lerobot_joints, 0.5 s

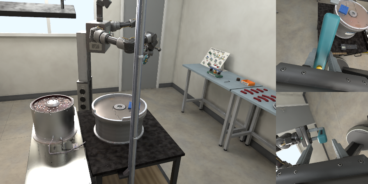R joints 82 38 -70 92 -68 29 141, 542 -116 1248, -14 75 -64, 11 -63 -77, 60. L joints 104 19 -124 107 -19 1 -83, 523 -10 1158, 11 -63 -77, -98 -18 0, 34. Torso joints 937. Base. Camera 479 -2152 1711, 0 92 -39, 100 3 6
{"right_j1.pos": 81.5, "right_j2.pos": 38.3, "right_j3.pos": -69.7, "right_j4.pos": 91.9, "right_j5.pos": -68.4, "right_j6.pos": 29.3, "right_j7.pos": 141.0, "right_grip.pos": 54, "left_j1.pos": 104.4, "left_j2.pos": 19.5, "left_j3.pos": -124.1, "left_j4.pos": 106.7, "left_j5.pos": -18.6, "left_j6.pos": 0.8, "left_j7.pos": -83.0, "left_grip.pos": 31, "t1.pos": 937.5, "forward.pos": 0.0, "left.pos": 0.0, "turn_left.pos": 0.0}

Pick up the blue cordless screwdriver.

{"right_j1.pos": 81.5, "right_j2.pos": 38.4, "right_j3.pos": -69.7, "right_j4.pos": 91.9, "right_j5.pos": -68.4, "right_j6.pos": 29.3, "right_j7.pos": 141.0, "right_grip.pos": 54, "left_j1.pos": 104.3, "left_j2.pos": 19.4, "left_j3.pos": -124.1, "left_j4.pos": 106.4, "left_j5.pos": -18.6, "left_j6.pos": 0.9, "left_j7.pos": -83.1, "left_grip.pos": 0, "t1.pos": 937.5, "forward.pos": 0.5, "left.pos": 0.0, "turn_left.pos": 1.3}
